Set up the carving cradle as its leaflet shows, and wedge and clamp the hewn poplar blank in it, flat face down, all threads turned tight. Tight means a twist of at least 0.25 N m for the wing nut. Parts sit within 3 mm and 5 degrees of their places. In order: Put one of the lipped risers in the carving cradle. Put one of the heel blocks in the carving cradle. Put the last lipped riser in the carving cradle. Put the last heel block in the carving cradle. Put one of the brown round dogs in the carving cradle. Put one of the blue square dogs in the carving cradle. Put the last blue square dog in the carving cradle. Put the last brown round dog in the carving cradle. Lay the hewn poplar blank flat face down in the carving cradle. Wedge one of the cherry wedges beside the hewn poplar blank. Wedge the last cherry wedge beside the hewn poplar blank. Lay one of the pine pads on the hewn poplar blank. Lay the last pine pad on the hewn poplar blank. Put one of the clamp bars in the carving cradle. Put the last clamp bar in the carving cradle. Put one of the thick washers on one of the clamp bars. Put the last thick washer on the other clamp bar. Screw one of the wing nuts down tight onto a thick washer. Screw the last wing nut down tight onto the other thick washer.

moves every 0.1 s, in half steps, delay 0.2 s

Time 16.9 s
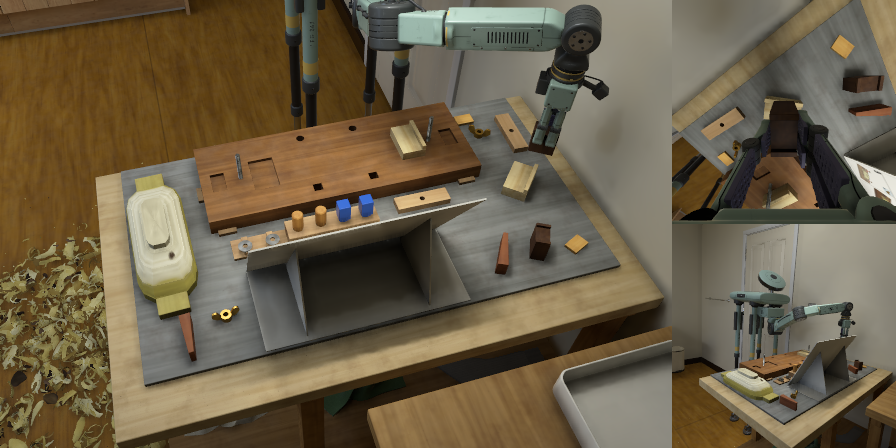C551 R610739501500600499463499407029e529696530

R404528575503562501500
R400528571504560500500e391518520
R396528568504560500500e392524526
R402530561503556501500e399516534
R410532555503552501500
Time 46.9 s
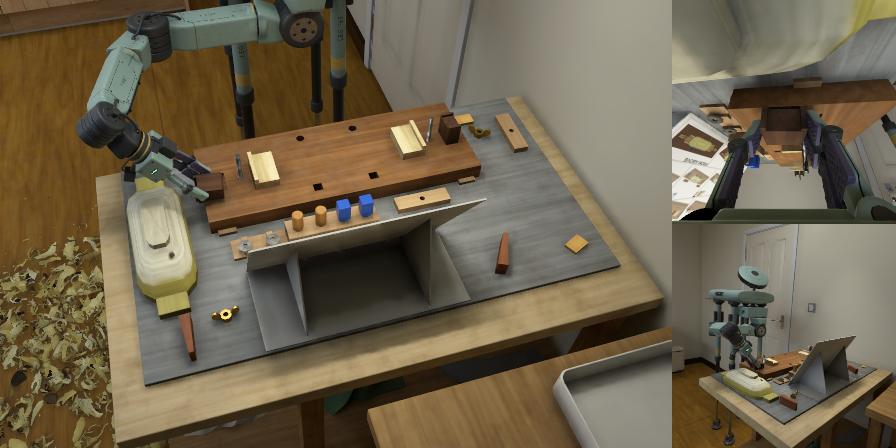C551 R427762484562578511482500598051e394728566

R502484506463452490500
R503490507459446489500e499504498
R503490507455442486500e500498500
R503490507455444486500e499492503
R502494506458448487500e499498498
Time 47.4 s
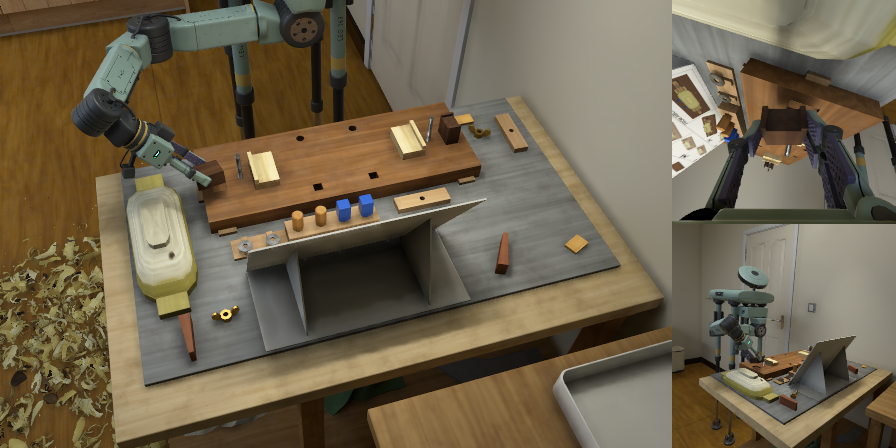C551 R428756485563577511455524586051e394729566

R502492506460448487500e501490502
R502494506461452486500e501496502
R502494506463456490500
R502494506463458490500e499498503
R502496506466460491500
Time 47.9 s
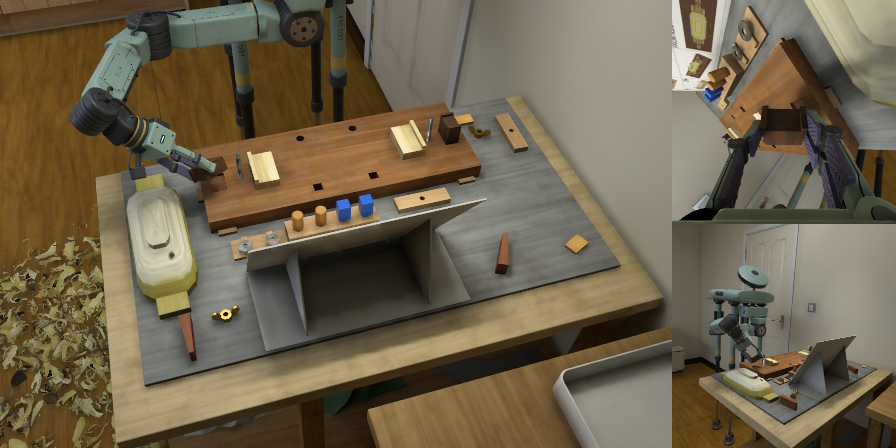C551 R429753487566574514427558536051e394727566

R502498504467462490500e500496500
R502498504467462490500e500498500
R502498504469464489500e500500500
R502498506469466489500e499496503
R502498506467464490500e499498503
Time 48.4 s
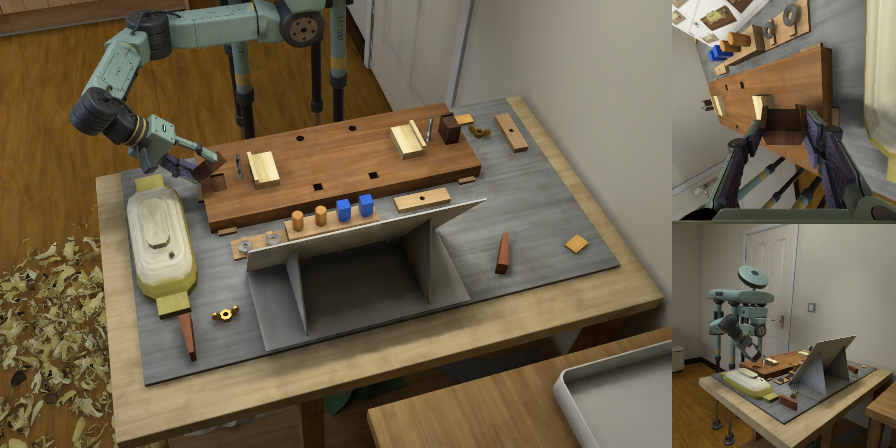C551 R429752488567572515428569489051e394727567

R502498504467466490500
R502498504467464488500e499508498
R502500504467462488500e501496502
R502500506464460487500
R502500506461460486500e499500503
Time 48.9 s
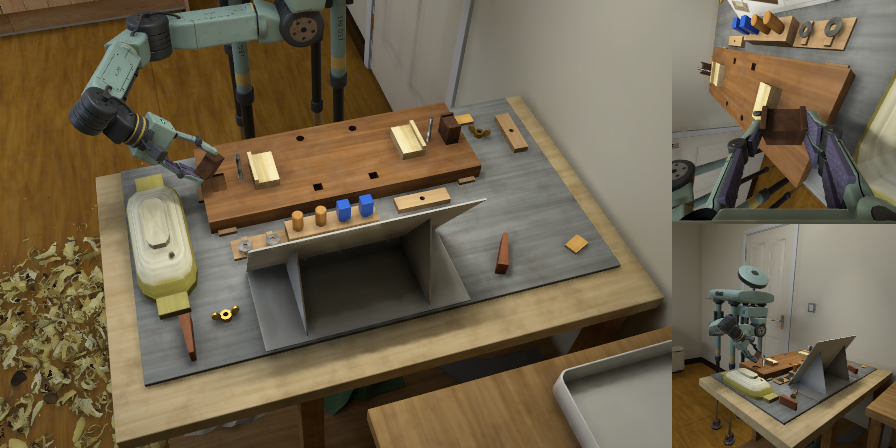C551 R430752489569570516445566449051e394728567

R502502506461458484500
R501502508456456484500e498504505
R502504506454454483500e498508501
R502502506452452483500e499504503
R503504507451452482500e499508503
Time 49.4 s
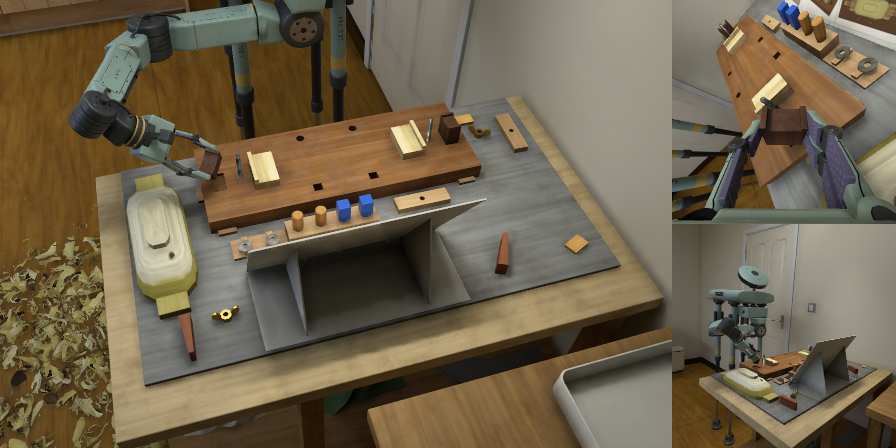C551 R430752490572567518479546414051e394729567

R503506507453454481500e499512503
R502508506460460482500e500504500
R501516502474474489500
R501526502487488495500
R500520500
